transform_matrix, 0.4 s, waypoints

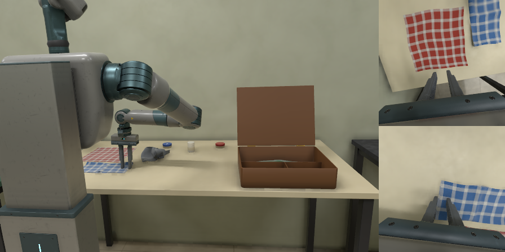R 486 -18 15, 0 4 -100, 1 100 4, 28. L 708 294 123, 0 -2 -100, -100 2 0, 32. Base. Camera -842 -544 535, 96 14 -23, 13 -99 -4
right matrix: -1.000 0.013 -0.002 0.486 0.013 0.999 0.044 -0.018 0.002 0.044 -0.999 0.015; gripper: 0.028
left matrix: -0.024 -1.000 -0.003 0.708 -1.000 0.024 -0.017 0.294 0.017 0.003 -1.000 0.123; gripper: 0.032
base: 0.000 0.000 0.000

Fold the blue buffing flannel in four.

right matrix: -1.000 0.013 -0.002 0.486 0.012 0.999 0.043 -0.016 0.002 0.043 -0.999 0.012; gripper: 0.019
